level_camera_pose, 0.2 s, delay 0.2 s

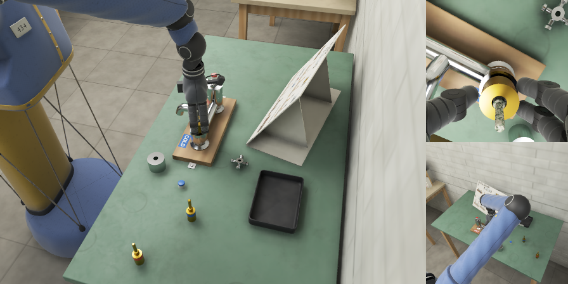R -72 776 837, 0 100 0, 13 0 -99, 44, tips 0 -34 176, 15 32 178, -15 33 178. Base. Camera 894, -3 72 69, 100 3 0
R482694459500600500513500401044t500500500i500500500m500500500 B500500500

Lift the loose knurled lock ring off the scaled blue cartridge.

R482694459500600500437500422047t500498500i500502500m500502500
